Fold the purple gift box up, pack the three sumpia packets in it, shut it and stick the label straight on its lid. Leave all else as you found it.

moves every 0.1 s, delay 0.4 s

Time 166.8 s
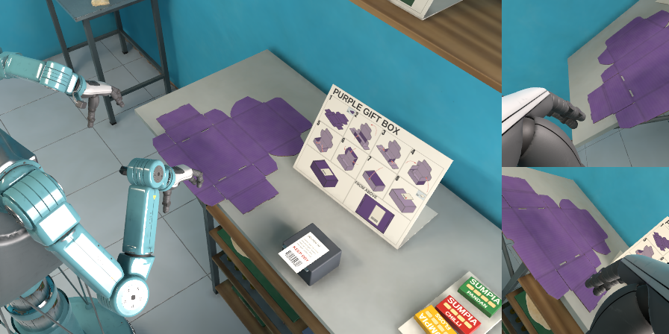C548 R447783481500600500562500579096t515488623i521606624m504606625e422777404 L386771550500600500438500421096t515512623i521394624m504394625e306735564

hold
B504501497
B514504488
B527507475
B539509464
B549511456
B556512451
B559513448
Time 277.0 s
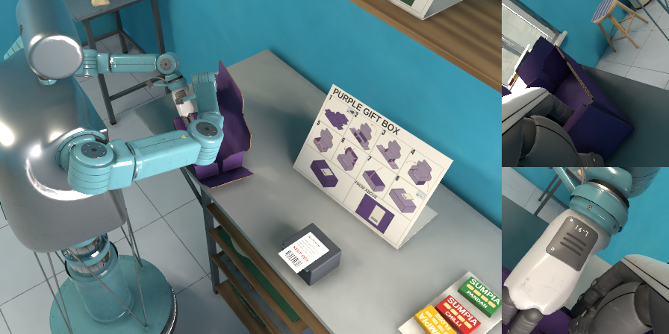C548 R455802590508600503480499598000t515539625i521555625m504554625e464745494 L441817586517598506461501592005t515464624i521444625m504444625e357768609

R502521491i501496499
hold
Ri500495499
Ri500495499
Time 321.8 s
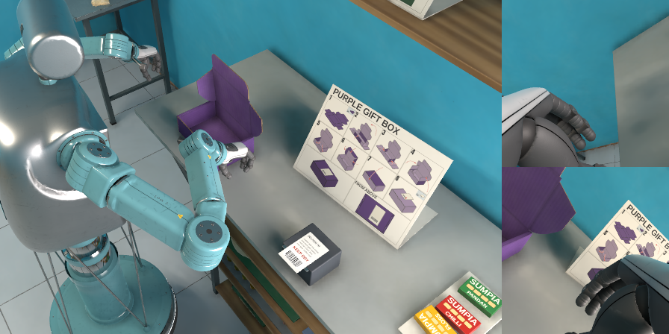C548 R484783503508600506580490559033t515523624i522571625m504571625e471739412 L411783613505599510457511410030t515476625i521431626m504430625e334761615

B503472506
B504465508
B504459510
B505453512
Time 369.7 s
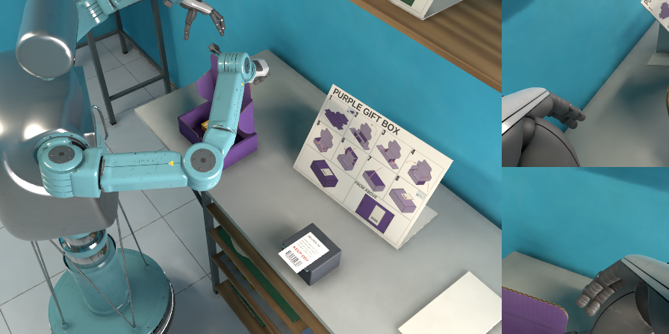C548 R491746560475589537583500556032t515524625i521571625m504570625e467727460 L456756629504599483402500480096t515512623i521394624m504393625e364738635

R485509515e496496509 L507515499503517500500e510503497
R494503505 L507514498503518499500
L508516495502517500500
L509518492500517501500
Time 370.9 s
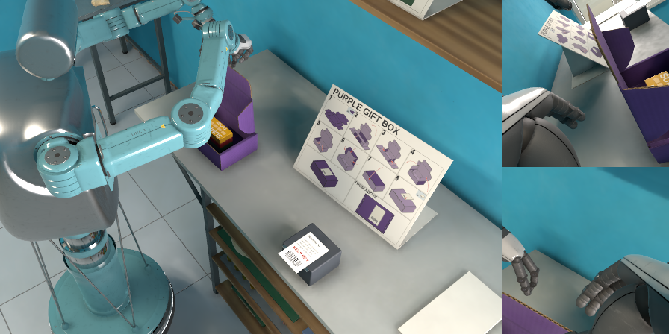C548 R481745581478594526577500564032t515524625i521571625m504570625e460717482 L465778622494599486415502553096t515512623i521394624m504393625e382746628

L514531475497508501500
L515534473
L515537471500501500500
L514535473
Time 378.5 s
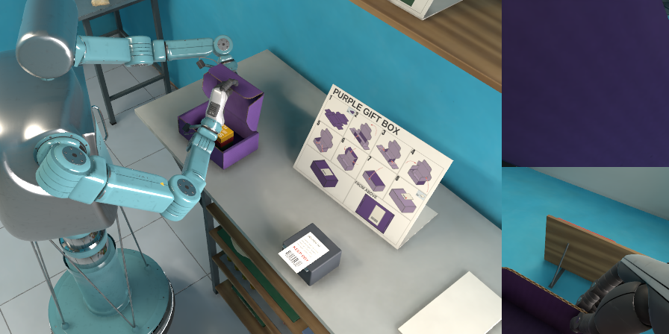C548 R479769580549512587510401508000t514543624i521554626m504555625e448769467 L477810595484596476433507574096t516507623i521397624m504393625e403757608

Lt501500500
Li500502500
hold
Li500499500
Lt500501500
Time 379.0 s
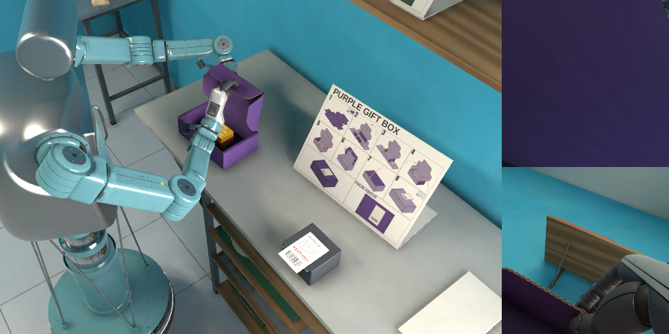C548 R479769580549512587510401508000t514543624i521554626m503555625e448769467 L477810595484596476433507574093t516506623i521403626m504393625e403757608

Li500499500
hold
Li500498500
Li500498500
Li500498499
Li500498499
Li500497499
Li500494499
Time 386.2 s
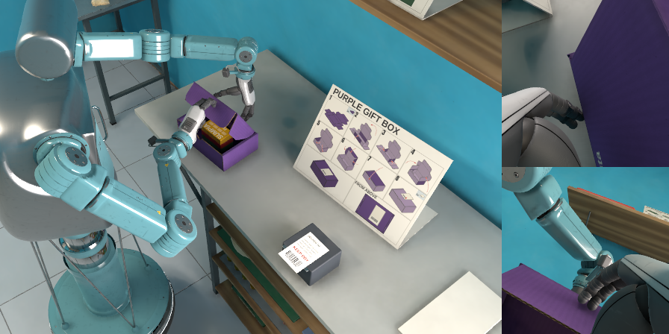C548 R459782561535550579539415536046t515516624i521577625m504579626e446774443 L476799588436575514431435532096t515512623i521394624m504393625e421741594

R497515498m499500501 L497502497501497495500
Rm499502501
Rm500503502
Rm500504501
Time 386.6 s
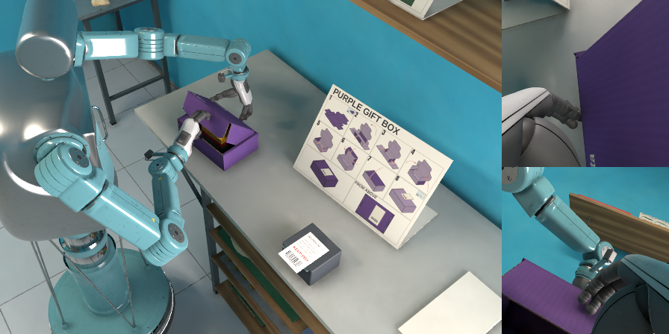C548 R455790558538545581535412532043t515516624i521577625m504571624e440779440 L474800586440580509422440518096t515512623i520394624m504393625e415745602

Rm500504502 Li503501501
hold
Rm500504501
Rm501503501 Li503502500
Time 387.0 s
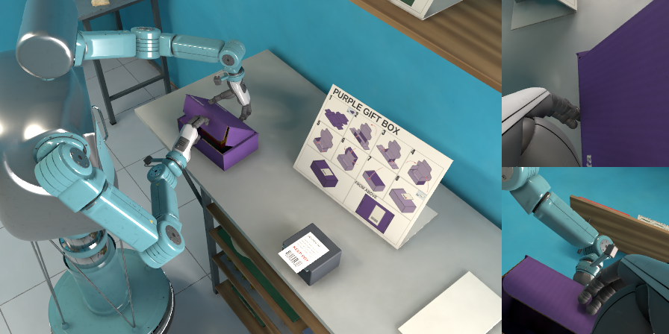C548 R454794557538544581534411531043t515516624i521577625m504573624e439780440 L473800586444582509419443514096t515512623i520394624m504393625e412747605

R502502500m501503501 L500501499500500501500t502500500
R501504499499499501500 L500500499500498502500i503502500
R501506498498499502500 L501500499500497501500t502499500i502503501
R500507499498499502500e503496499 L500500498500497499500i502505502
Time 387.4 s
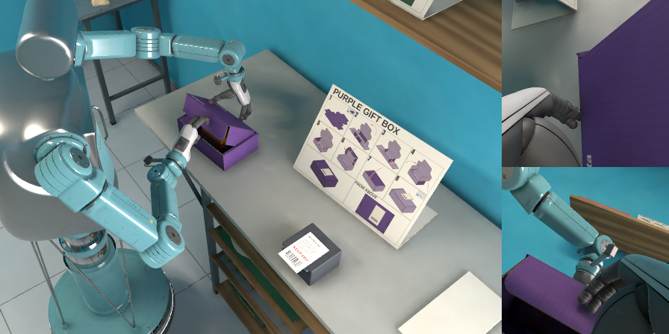C548 R454794557538544581534412531045t515516624i521577625m504575625e439780440 L473800586444582509419443514096t514512623i521394624m504393625e412747605

R500507499498499502500 L499501498501498498500t502499500i501506502
R500507500498500502500 L498501498501499497500i501508502
R500507499498500502500m499499500 L498502498501498496500t502498500i500508502
R500508499498500502500 L497502498501498495500t502498500i500509502
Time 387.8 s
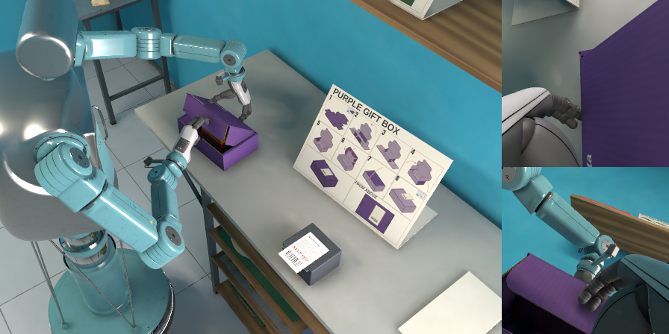C548 R454795556537545581535412532046t515516624i521577625m505578626e439780439 L473800586443582507419442511096t515513623i522394624m504393625e413746604

R499510499498500502500 L497502497501498495500t502497501i500509503
R499511499498500502500 L497502497501498495500t502495502i500510503
R499511498498500502500 L497503497501498495500i500510502
R499510498498500502500m499501501 L496503498501498495500t502496501i501510502
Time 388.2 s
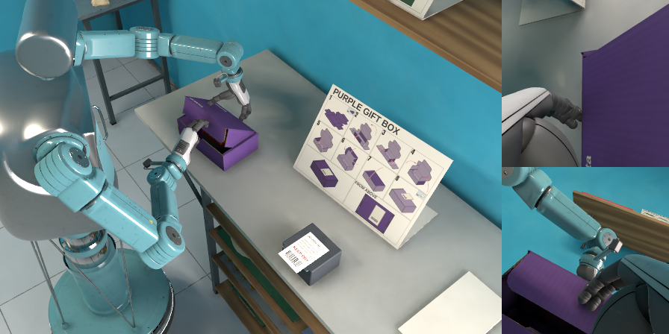C548 R453797555536547581537414534046t515516624i521577625m505578626e439780438 L473801585446584507416446507096t515512622i522397625m504393625e411747606

R499510499498500502500 L496503498501498494500t502497500i501508501
R499510499498500502500 L497504498502498494500
R500510499498500502500 L497504497501499494500
R500510499498500502500m500504501 L497504497501499494500
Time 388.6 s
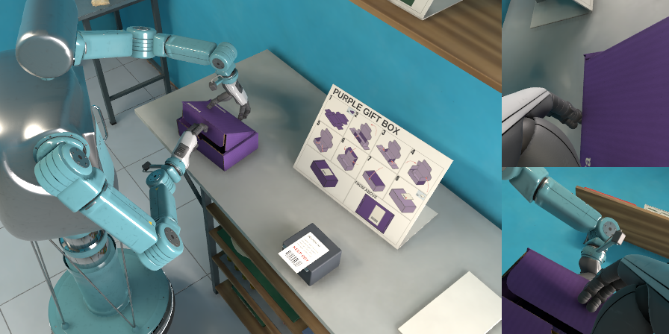C548 R452801554534550579539415537045t515516624i521577625m504576625e437781437 L472802584454588507411454502096t516510623i520401626m504393625e406750610

R500509500 L497504498500499495500i502507502
Rm500506501 L498503498500499497500
R502502501
Rm500506501
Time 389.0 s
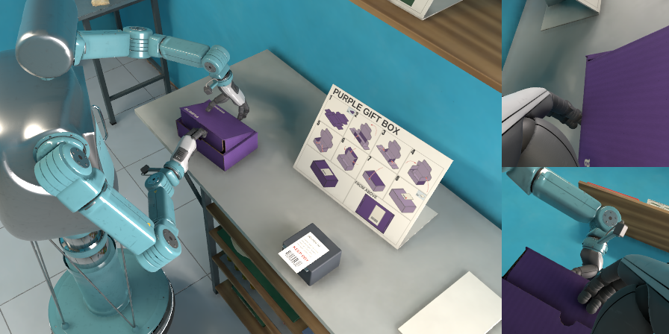C548 R451805553533552578540417538044t515516624i521577625m504574625e437781437 L472802584461592508408461499096t515509623i520402626m504393625e403751612

Rm500506501 Li502507501
Rm500506501 Li502506501
Lt504499500
Rm500507501
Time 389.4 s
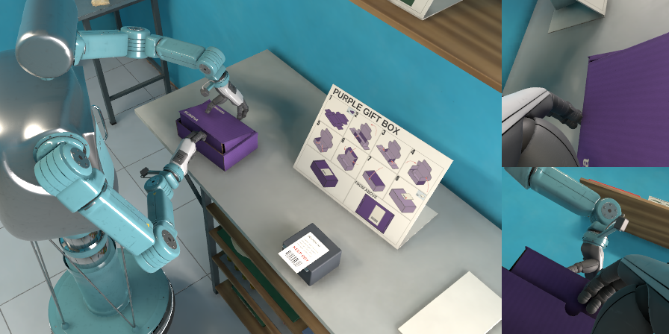C548 R450807553533553578541418539044t515516624i521577625m504575625e436782437 L472803584465593508406465496096t515509623i521402626m504393625e401752613

Rm500507502
hold
Rm500507502
L498503499500501498500
L495506501501501493500t504499501
R502497499499500501500 L493509503502501488500i501505501
R500488488497500501500 L492511502502500485500
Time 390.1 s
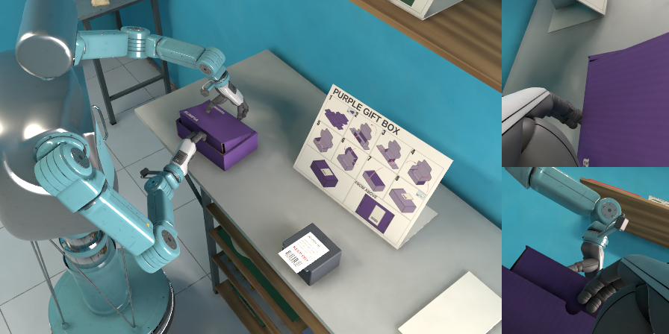C548 R450808553533553578541418539045t515516624i521577625m504576625e436782437 L472803584465593508406465496096t515509622i521402626m504393625e401752613

R501480477494501501500m499509501e510486474 L493512501501501485500
R508477473490501502500e517479472 L496509500500501491500
R515478474486501502500m500497499e522473475 L499501501t500497500i501502500
R520479477484501503500m500494498e525467480 L500485505t499497500
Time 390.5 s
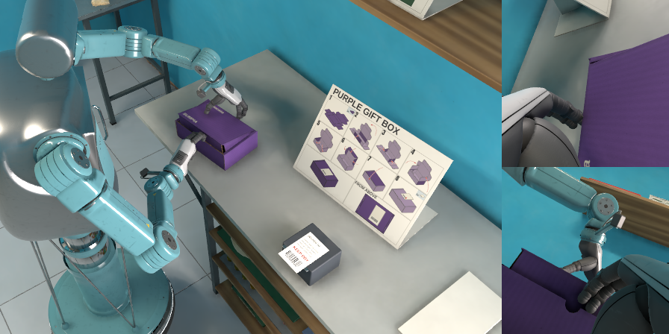C548 R450807551532555577542419540044t515516624i521577625m504575626e436781434 L471804585476597510403476495096t518511622i521404627m504393625e395754617

R521480478483501503500m500495499e527462484 L498469509i500501500
R520480477483501503500 L490460510t497502501i499494500
R520481476483502504500 L481462508500500499500i499489498
R520483474485504505500 L476465507t498503500i499490498
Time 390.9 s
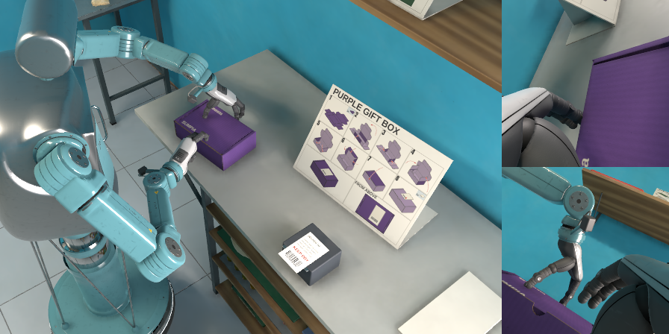C548 R453799541532565569544425550048t515516624i521577625m504582626e442773426 L470805584485598510401486495096t519510623i522405627m504393625e391756619

R517486471487506506500 L473469506500499498500
R515490467489509507500e505471483 L473478504499496496500e478488515
R513493464491512508500e500475481 L474489501498494494500t500501500e475492514
R512495462493514509500e496480479 L476498500497492491500
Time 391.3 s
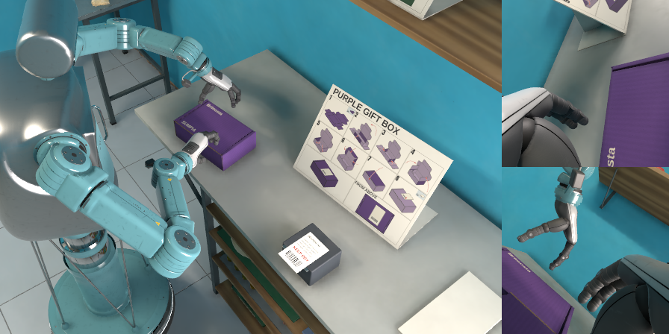C548 R463790529530583548549444567046t515516624i521577625m504577625e454753418 L464789588487599510401488496096t516511623i521398625m504393625e386748625

R513495461494514509500e493482479 L477503499496490489500
R513496460493514508500e492482479 L476505498496489489500
R513495461493514508500e491482481 L478505497496491490500
R513495461493514508500e490483482 L487503498498495494500
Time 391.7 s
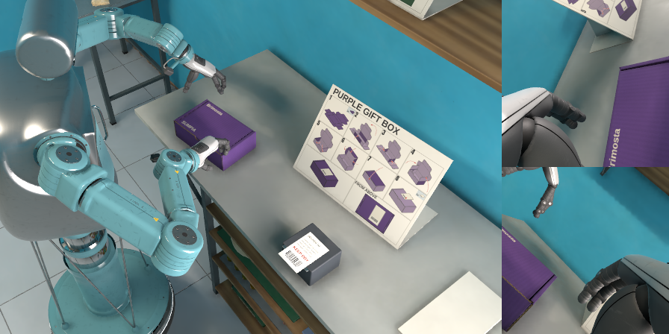C548 R469787516527591532562458567046t515516624i521577625m504577625e455744412 L454781589493599508401493491096t515512623i521396625m504393625e379745630

R513496461493514509500e490484483
R514496461493514509500e490484484 L501501500500500500500
R513495464494513507500
R507497478496508504500
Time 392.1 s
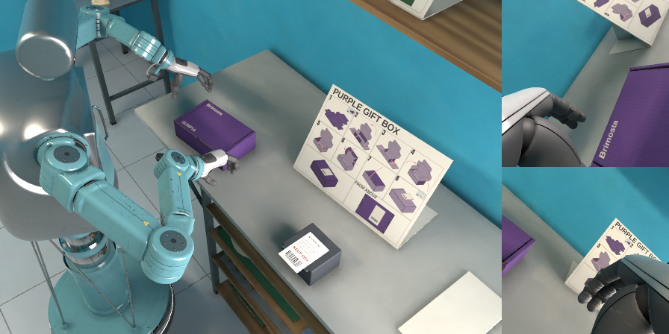C548 R475785499520596518579473555046t515516624i521577625m504577625e452737403 L445782588508600503403509476096t515512623i521396625m504393625e366745633

hold
hold
R500500501
hold
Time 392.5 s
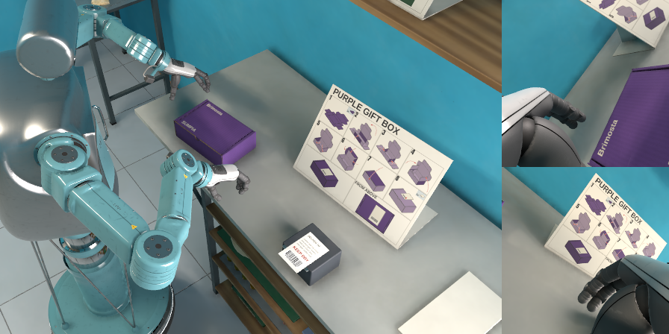C548 R480783482511599506591488540046t515516624i521577625m504577625e447730396 L444783588510599503404510475096t515512623i521396625m504393625e364745633

B499499501
B497494503
B494486507
B490476513
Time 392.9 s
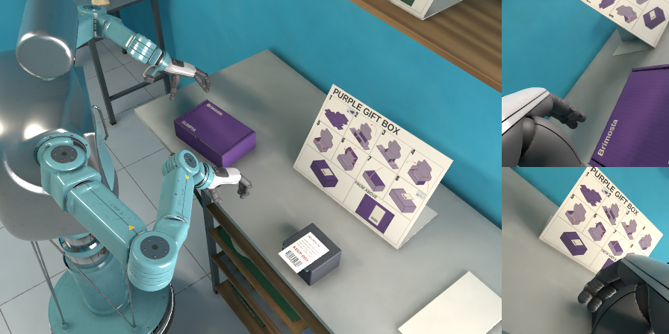C548 R480783480510599504592489538046t515516624i521577625m504577625e447730396 L444783588510599503404510475096t515512623i521396625m504393625e364745633

B487467518
B484459522
B481452526
B478447529
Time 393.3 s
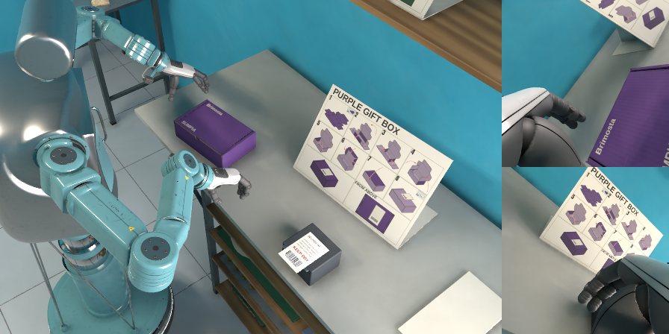C548 R480783479510599504591490539046t515516624i521577625m504577625e447730393 L443783586510599503404510474096t515512623i521396625m504393625e363745630

B477443531
B476441532
B476439533
B476439533
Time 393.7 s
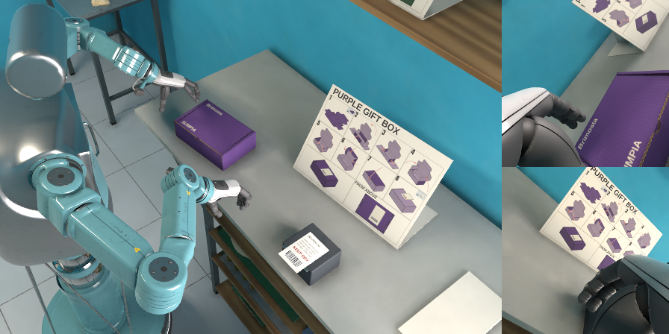C548 R480783468509599504589490545046t515516624i521577625m504577625e453730381 L436783573510599503406510468096t515512623i521396625m504393625e353745611

B477441532
B478445530
B480450527
B482456524
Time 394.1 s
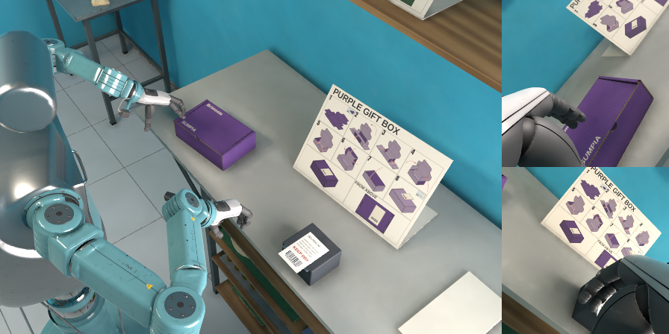C548 R482783452509599505584489554046t515516624i521577625m504577625e463730362 L427783551509599504410510459096t515512623i521396625m504393625e340745582

B485463520
B488471516
B491480511
B495489506
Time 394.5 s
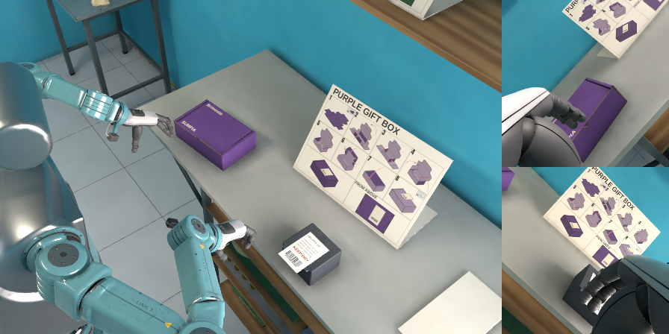C548 R485783436508599506578489561046t515516624i521577625m504577625e475730346 L421783531509599505414510450096t515512623i521396625m504393625e332745553

hold
hold
hold
hold
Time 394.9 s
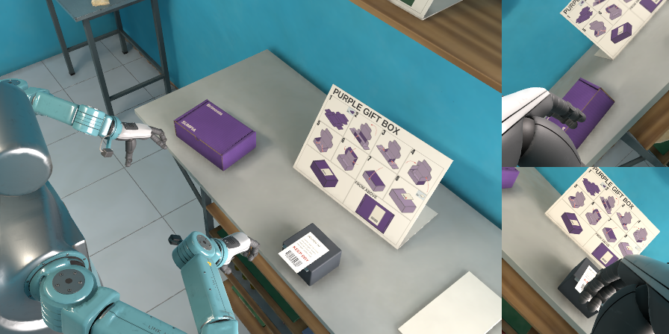C548 R487783428508599507575489565046t515516624i521577625m504577625e482730337 L418783519509599506417510446096t515512623i521396625m504393625e328745537

hold
R511500497504501495500t500504500i500496500m500495500
R522500495508503490500t500510500i500490500
R527500492510504488500t500506500i500496500m500495500
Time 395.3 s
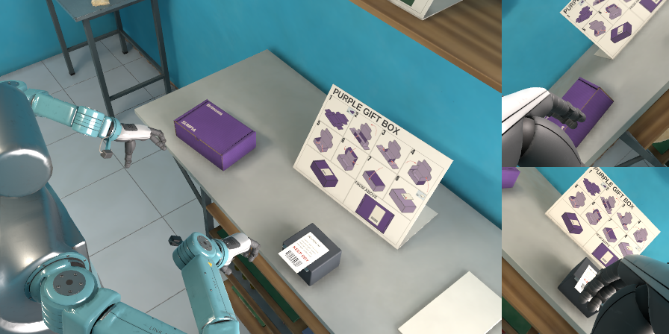C548 R487783428508599507575489565046t515516624i521577625m504577625e482730337 L418783519509599506417510446096t515512623i521396625m504393625e328745536

R527500492510503488500t500504500i500496500m500495500
R526500493510503487500t500503500i500497500m500495500
R524500494509503488500i500497500m500499500
R515500496506502493500t500501500i500499500m500498500
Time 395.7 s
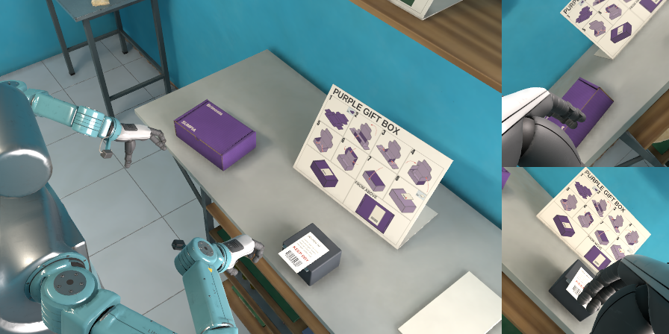C548 R493783427517597514575478562035t515522624i521571625m504573625e479731332 L418783518509599506417510446096t515512623i521396625m504393625e328745536

Rt500503500i500498500m500498500
R501500500500500499500t501510498i500494499m501495499
Rt500503500i500499500m500499500
R500502500500500499500i500499500m500498500
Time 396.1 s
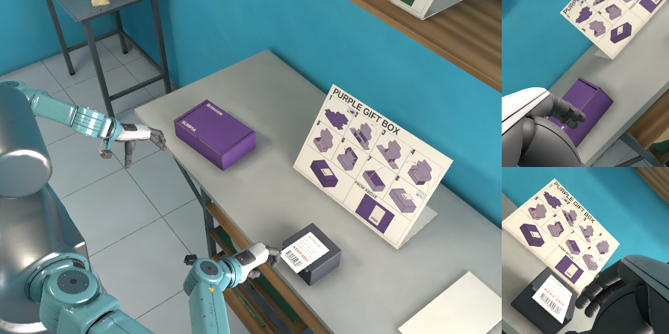C548 R503782425533591525572459555028t515525624i521568625m504569625e476732327 L418783518509599506417510446096t515512623i521396625m504393625e328745536

R500508503504500495500t500501500i500499500m500499500
R500516506508500490500t500499500i500500501m500499500
R499520508510500487500
R499520508510499487500i500501500
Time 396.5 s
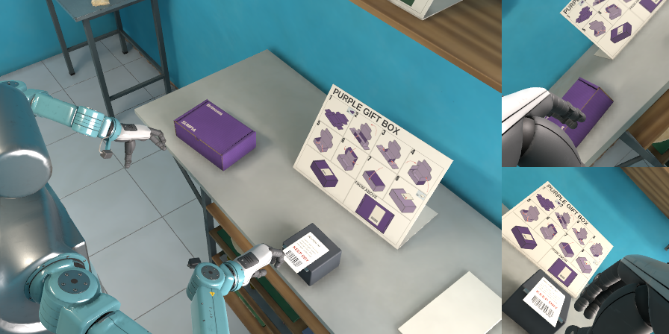C548 R505782424535590526572456554018t516531623i521564625m504566625e476732327 L418783518509599506417510446096t515512623i521396625m504393625e328745536

R499520508510499487500
R500520508510500486500e501524516
R502521509509500486500
R504521509509499487500
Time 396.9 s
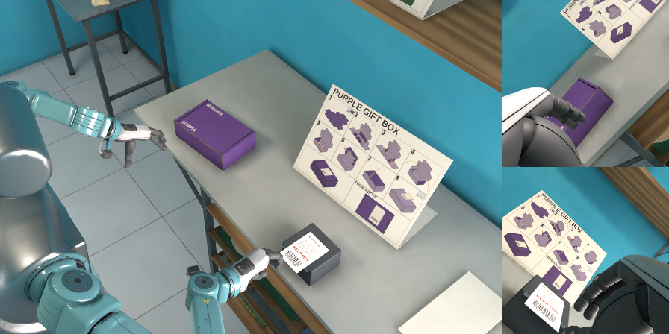C548 R505788427546582534565443549020t515530624i521565626m504565625e476738329 L418783518509599506417510446096t515512623i521396625m504393625e328745536

R508521509509499488500
R511519510508500490500
R513513511505500494500
R514507511502500497500
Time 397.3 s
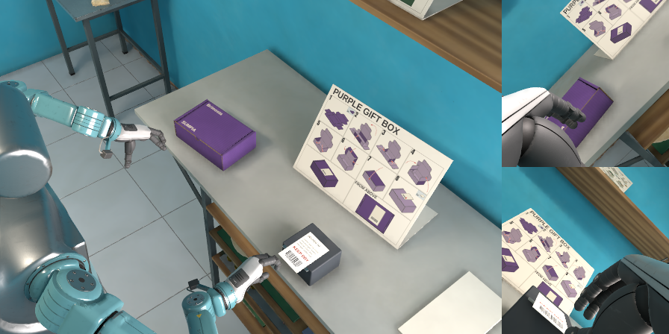C548 R506797431562563547550423539021t515529624i521565625m504565625e476751337 L418783518509599506417510446096t515512623i521396625m504393625e328745536

R516503511
R516501512
R516500512500500500500
R514500511e505499512
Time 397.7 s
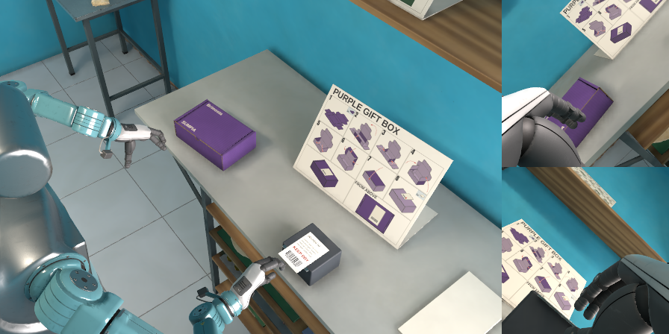C548 R511804436568551553540414531021t515529624i521565625m504565625e475759345 L418783518509599506417510446096t515512623i521396625m504393625e328745536

R509500507
hold
hold
hold
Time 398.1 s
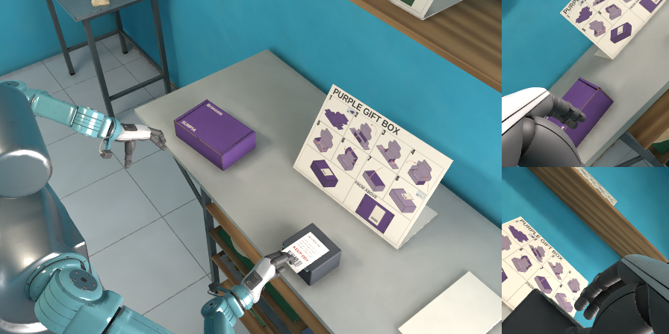C548 R517804440568550553540413531021t515529624i521565625m504565625e476760348 L418783518509599506417510446096t515512623i521396625m504393625e328745536

Rt500504500i500496500m500495500
hold
Ri500496500m500495500
Rt500503500i500496500m500495500
Rt500503500i500496500m500495500
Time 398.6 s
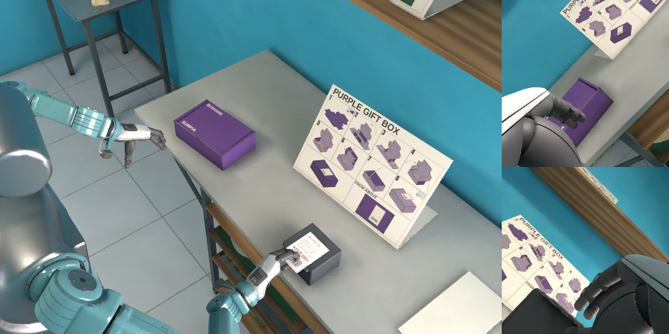C548 R520804442568550553540413531020t515529624i521565625m504565625e477759350 L418783518509599506417510446096t515512623i521396625m504393625e328745536

Ri500496500m500495500
Rt500503500i500495500m500495500
Rt500503500i500495500m500495500
Rt500503500i500495500m500500499
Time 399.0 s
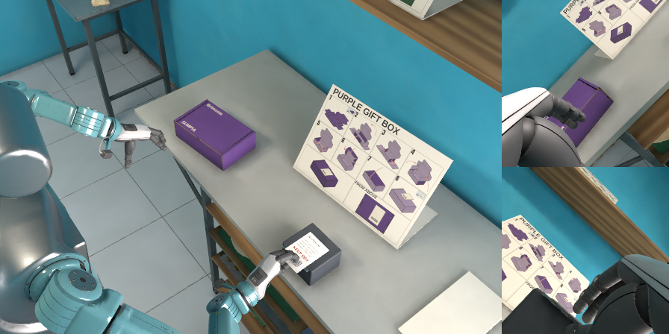C548 R520804442568550553540413531010t515534624i521559625m504558625e477759350 L418783518509599506417510446096t515512623i521396625m504393625e328745536

Rt500504500i500496500m500500499
Rt500505500i500499500
Rt500504498i500496498m500497499
Rt501511496i499491496m500495498
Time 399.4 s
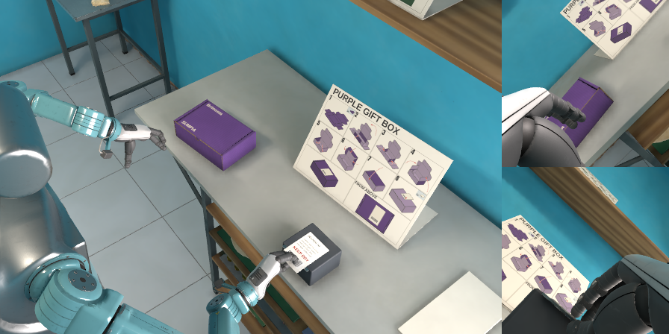C548 R520804442569550553539413531003t515536624i521554626m504554626e477759350 L418783518509599506417510446096t515512623i521396625m504393625e328745536

Rt501517493i499486494m501493497
Rt502518493i499486494m501493497
hold
Rt501516494m500493497
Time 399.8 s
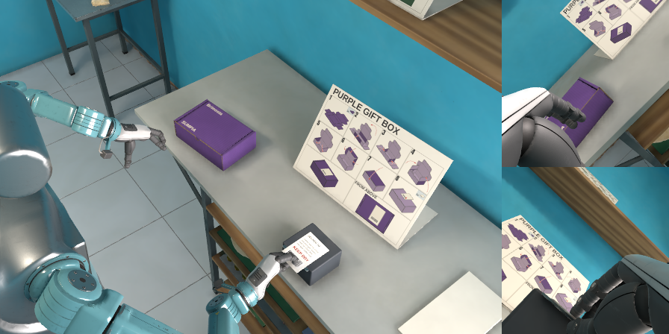C548 R519804442569550553539413530001t516537624i521553626m504554625e477759350 L418783518509599506417510446096t515512623i521396625m504393625e328745536

hold
R499500500
R498495499
R496490497500500500500
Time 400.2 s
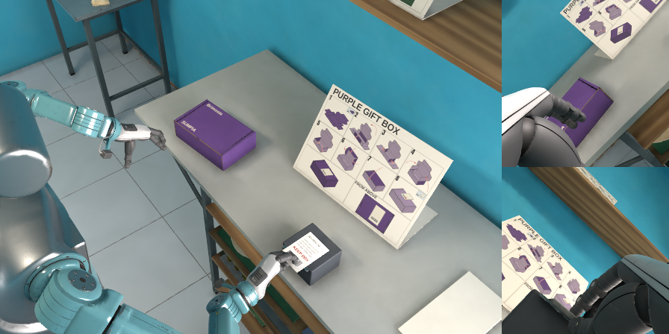C548 R520803442569549553539413530000t516540623i522552625m505553625e477759350 L418783518509599506417510446096t515512623i521396625m504393625e328745536

R493485495500500499500
R491481494501500498500
R493479495502500497500
R494477496503500497500
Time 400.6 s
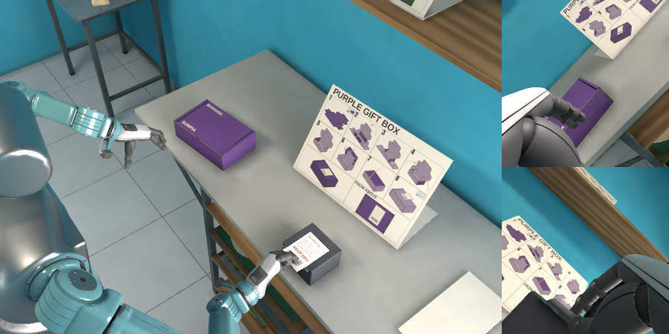C548 R520802442569550553539413530000t516541623i522552625m504552625e477758349 L418783519508599506417510446096t515512623i521396625m504393625e328745536

R495474496504500496500
R496471497504500494500
R497469498504500493500e503490495
R499475499504500495500
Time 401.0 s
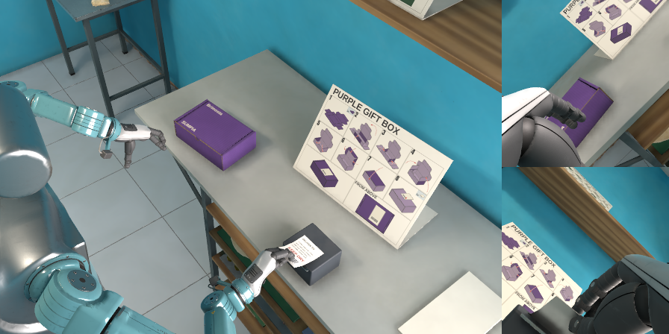C548 R517795440570547554537412529000t516541623i522551625m504552625e477756345 L418783518509599506417510446096t515512623i521396625m504393625e328745536

R500488500
hold
hold
hold
